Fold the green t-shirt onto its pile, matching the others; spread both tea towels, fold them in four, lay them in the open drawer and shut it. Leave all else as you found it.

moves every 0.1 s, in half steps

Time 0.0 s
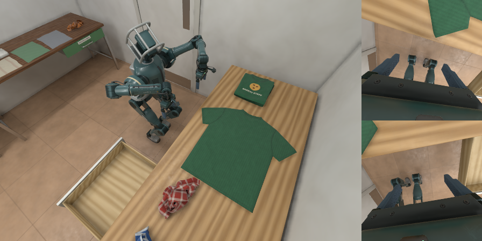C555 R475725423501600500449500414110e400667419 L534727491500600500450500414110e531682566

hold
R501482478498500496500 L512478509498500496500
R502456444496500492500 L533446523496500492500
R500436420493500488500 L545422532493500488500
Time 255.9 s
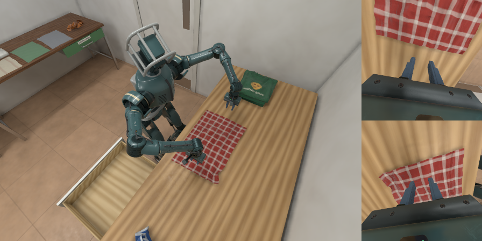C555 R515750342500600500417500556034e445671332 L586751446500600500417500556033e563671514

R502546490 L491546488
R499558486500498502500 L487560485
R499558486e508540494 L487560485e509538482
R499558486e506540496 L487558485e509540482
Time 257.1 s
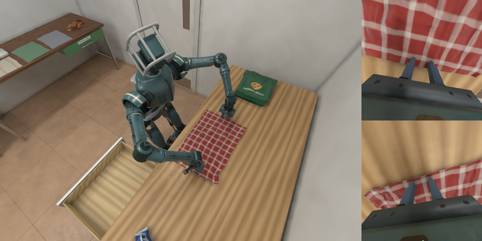C555 R515774336499600500417499555034e449684331 L581775440500600500417500556033e566684504

R500502500 L500502500
R500504500 L498504498
R500508500 L498508496
R500508500 L498508496
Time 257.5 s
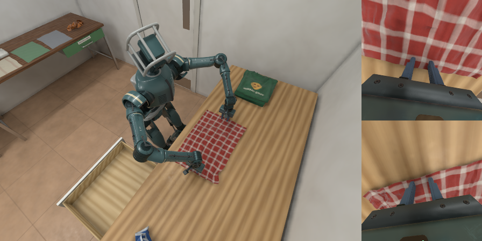C555 R515775336499600500417499555034e450684331 L580776439500600500417500556033e566684504

R500508500 L498508496
R500506500 L500506498
R500508500 L500506500
R500508500 L500506500
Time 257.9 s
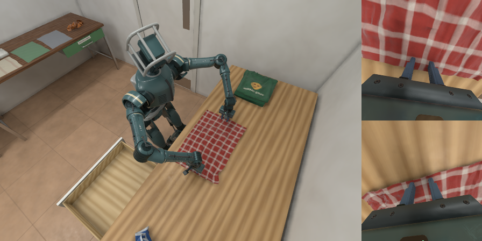C555 R515776336499600500417499555034e450685331 L580778439500600500417500556033e567685503

R500506500 L500508500
R500506500500500500497 L500506500
L500506500500500500497
L500506500500500500490
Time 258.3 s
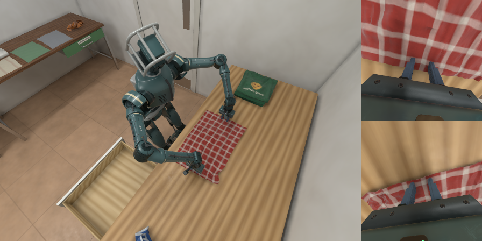C555 R515777336500600500417500555031e450686331 L580778439500600500417500556030e567685503

L500506500500500500497
L500506500500500500508
hold
R498506500500500500503
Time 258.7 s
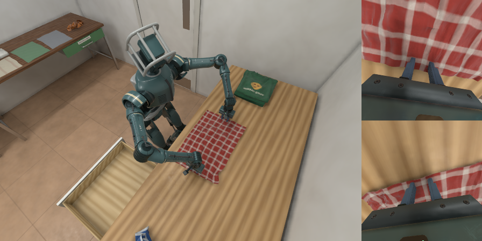C555 R515777336500600500417500555031e450686331 L580778439500600500417500556033e567685503

hold
hold
R498506500502500502490 L498506500500500502492
R498506500502500502490
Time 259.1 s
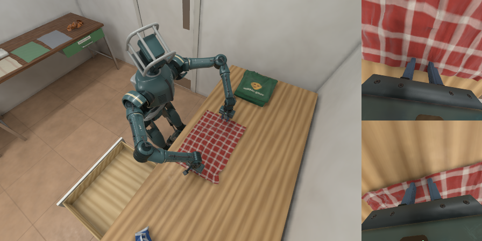C555 R515777336500600500417500555026e450686331 L580778439499600500417500556026e567685503

R498506500500500502496 L500508500
hold
R500508500500500502493 L500506502500500500494
hold
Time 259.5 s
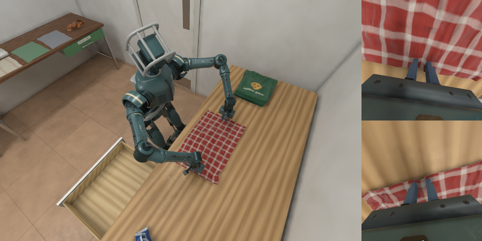C555 R515777336500600500417500555019e450686331 L580778439500600500417500556020e567686503

L500508502
R496506502
R496508502502500500493 L500508500500500500492
hold
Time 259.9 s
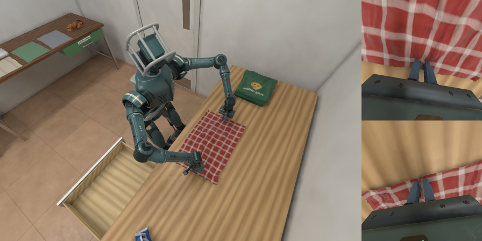C555 R515777336500600500417500555013e450686331 L580778439500600500417500556012e567686503

hold
hold
R498506500500500502495 L500506502500500500496
R498508500
R498508500500500502503 L500508502
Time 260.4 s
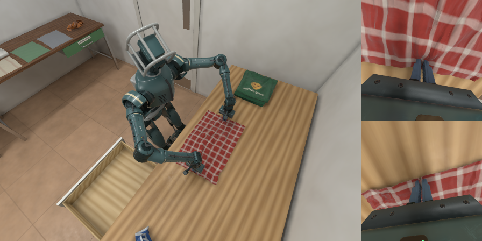C555 R515777336500600500417500555005e450686331 L580778439500600499417500556007e567686503

hold
R498508500502500502495 L500508500502500500495
hold
hold
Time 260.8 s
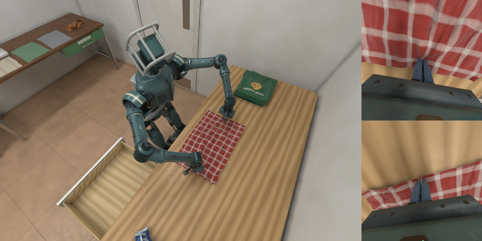C555 R515777336500600500417500555002e450686331 L580778439500600500417500556002e567685503

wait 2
L500508502500500502500
R498506500
L500506502
R498508500
hold
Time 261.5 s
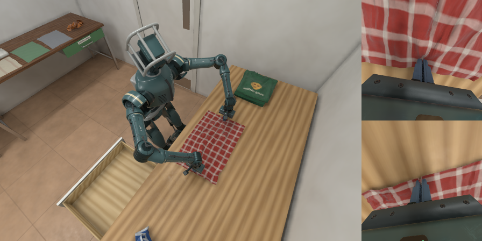C555 R515777336500600500417499555002e450686331 L580778439500600500417500556002e567686503

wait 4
R498488500500500500500 L504488500
R498468500 L508468496
R502452498 L512452493
R500452498 L510450496
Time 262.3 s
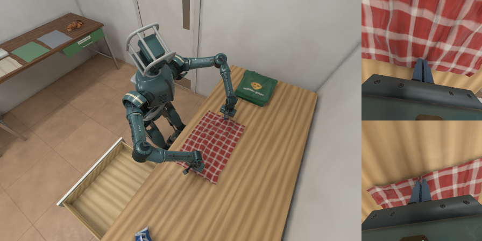C555 R515771336500600500417500555002e448683331 L582773438499600500417499556002e566683504

R502454498498502500500 L510452496
R500456498 L510456494500500498500
R500470500 L508472496
R500490500
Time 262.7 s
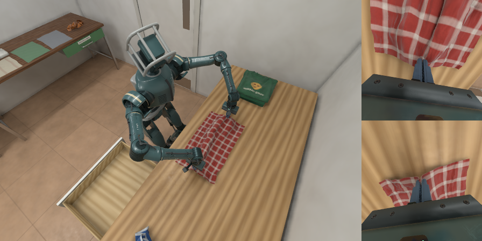C555 R515763335500600500417500556002e446680331 L584764437500600500417500556002e566680505

hold
hold
hold
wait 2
R506476496e502484502 L504476498e496484502
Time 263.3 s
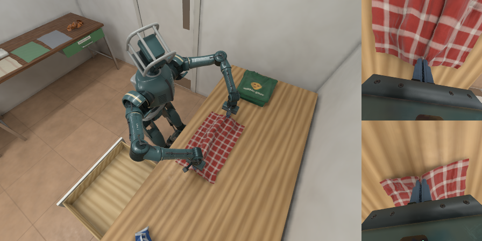C555 R515763335500600500417500556002e446680331 L584764437500600500417500556002e566680505

R510452492 L510452496e496474500
R514438491 L514438493e496472498
R512440491 L514440493e496476500
R514440489 L514440493e496478500
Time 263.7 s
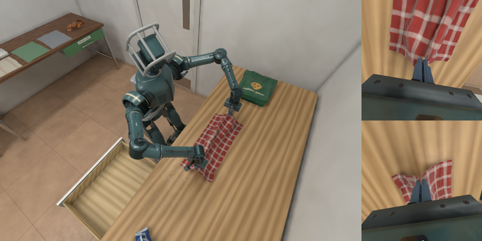C555 R518752334500600500417500556002e446675331 L586753436500600500417500556002e565675505

R512442489 L514442493e496480498
R514442491 L514442493e494476498
R514442491 L514442493
R514442491 L512440493
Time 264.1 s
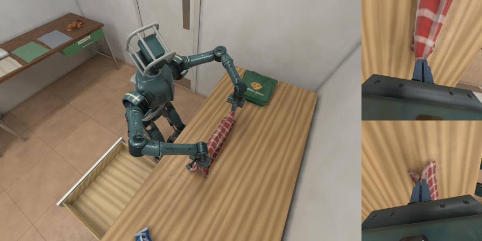C555 R520740332500600500417500556002e447670333 L589741435500600500417500556002e564670504

R512440489500498500500 L512440493
R512440489 L512440493
R512446491 L512446493500500502500
R510464496 L508466496
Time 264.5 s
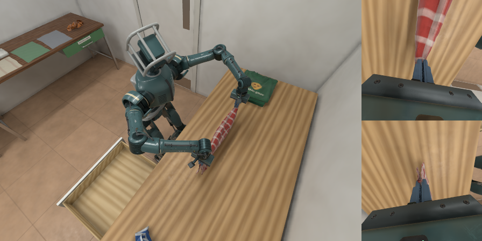C555 R523727330500600500417500555002e448667334 L592728433500600500417500556002e563666503

L504488500500500500500
hold
hold
hold
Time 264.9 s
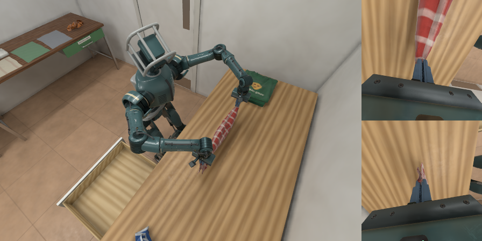C555 R523726330500600500417500555002e449666334 L592727433500600500417500556002e563666502

hold
hold
hold
hold
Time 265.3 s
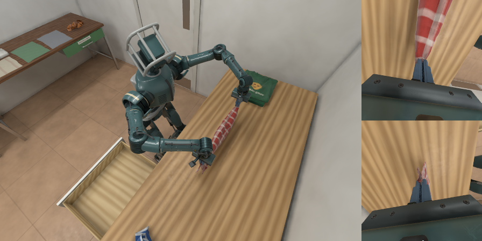C555 R523726330500600500417500555002e449666334 L592727433500600500417500556002e563666502

hold
hold
hold
hold
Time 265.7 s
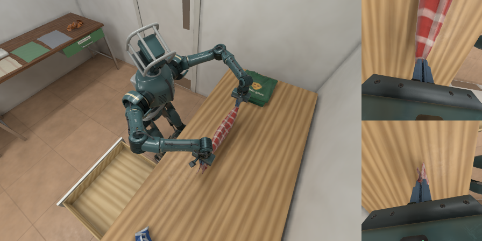C555 R523726330500600500417500555002e449666334 L592727433500600500417500556002e563666502

hold
hold
hold
hold
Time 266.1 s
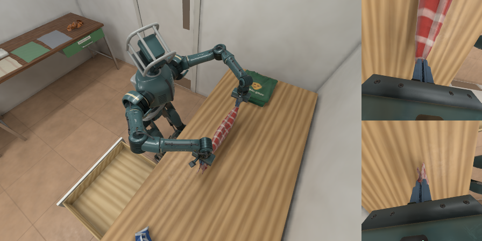C555 R523726330500600500417500555002e449666334 L592727433500600500417500556002e563666502

hold
R498502500 L500502500
R494512502500500498500 L496512502498500498500e498496508
R490524502498502496500 L492524504496500494500
